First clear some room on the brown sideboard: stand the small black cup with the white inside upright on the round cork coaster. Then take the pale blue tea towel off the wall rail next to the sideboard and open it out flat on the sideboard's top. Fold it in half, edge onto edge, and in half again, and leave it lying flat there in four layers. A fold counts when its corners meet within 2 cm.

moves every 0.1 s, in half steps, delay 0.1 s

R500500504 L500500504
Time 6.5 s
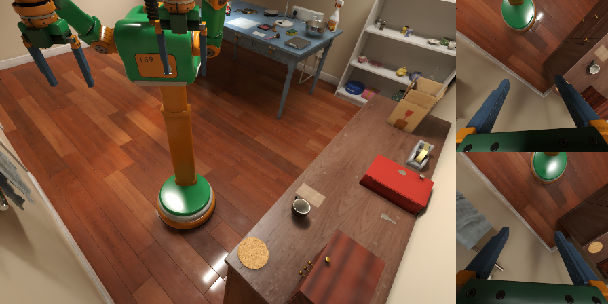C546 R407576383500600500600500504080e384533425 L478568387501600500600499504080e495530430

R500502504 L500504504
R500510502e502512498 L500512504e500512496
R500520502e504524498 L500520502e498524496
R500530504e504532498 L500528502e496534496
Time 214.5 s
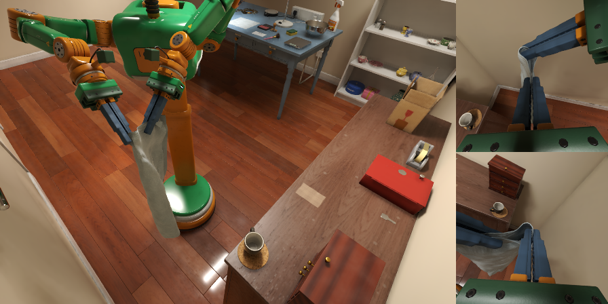C546 R452586343557557441446471421002e377552409 L455591355465559427410500544003e507529430

hold
hold
hold
hold
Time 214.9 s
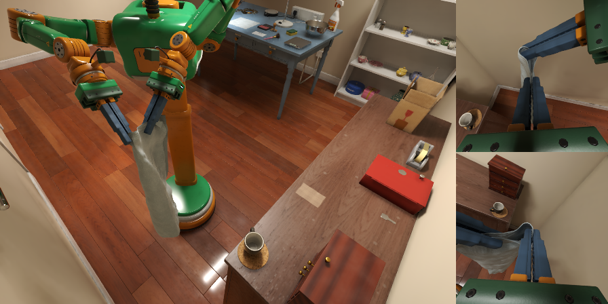C546 R452586343557557441446471421002e377552409 L455591355465559427410500544003e507529430

hold
hold
hold
hold
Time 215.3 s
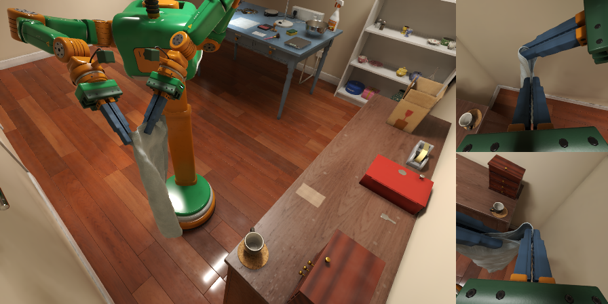C546 R452586343557557441446471421002e377552409 L455591355465559427410500544003e507529430

hold
hold
hold
hold
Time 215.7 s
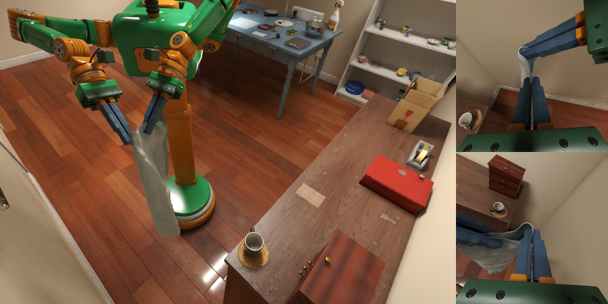C546 R452586343557557441446471421002e377552409 L455591355465559427410500544003e507529430

hold
hold
hold
hold
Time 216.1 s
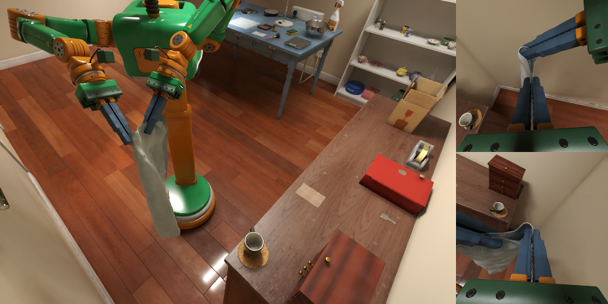C546 R452586343557557441446471421002e377552409 L455591355465559427410500544003e507529430

hold
hold
hold
hold
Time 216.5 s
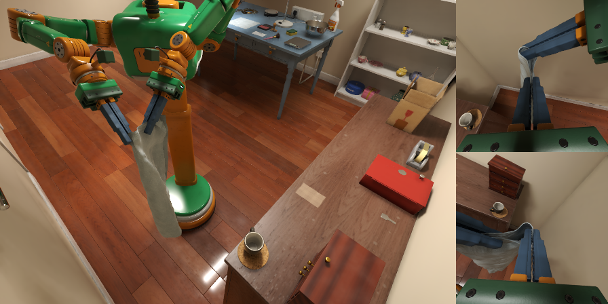C546 R452586343557557441446471421002e377552409 L455591355465559427410500544003e507529430

hold
hold
hold
hold
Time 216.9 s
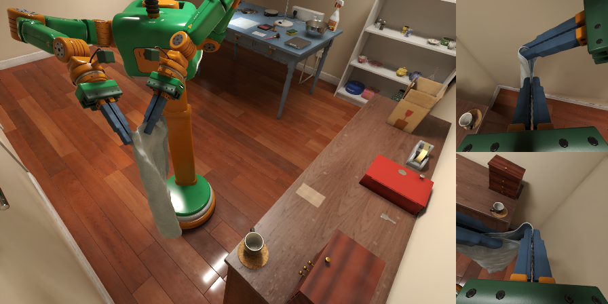C546 R452586343557557441446471421002e377552409 L455591355465559427410500544003e507529430

hold
hold
hold
hold
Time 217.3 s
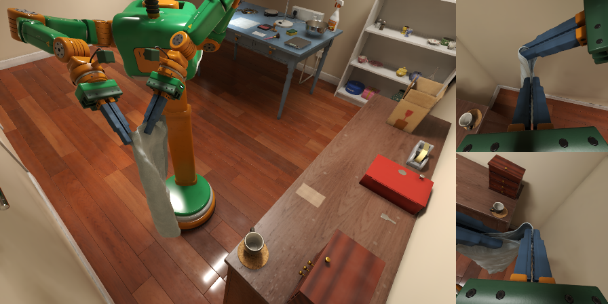C546 R452586343557557441446471421002e377552409 L455591355465559427410500544003e507529430

hold
hold
R498500502500500500510
R498500502500500500505
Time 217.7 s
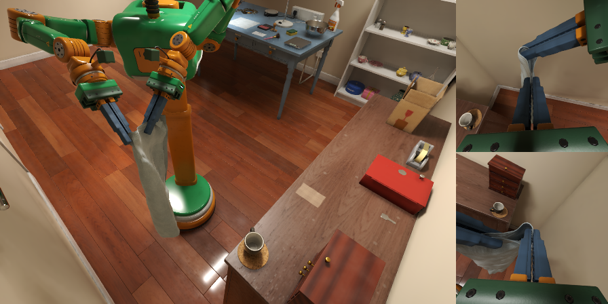C546 R452586343557557441446471421005e377552409 L455591355465559427410500544003e507529430

hold
hold
R500500504498500500507
R500498506
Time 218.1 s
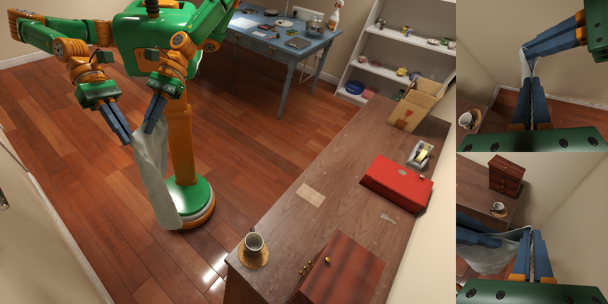C546 R452586342557557441446471421004e377552409 L455591355465559427410500544003e507529430

R500496506500502500508
R498492508498502500500
R494486512
R490480514496500500500
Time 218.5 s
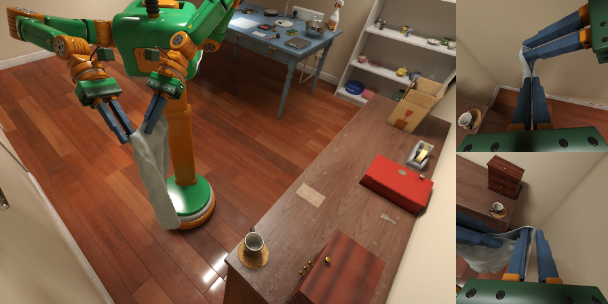C546 R452585343556556439445470422013e377551410 L455591355465559427410500544003e508529430

R488478514496500500500
R488478514494500502500
R486476516492500502500
R482474520488502502500
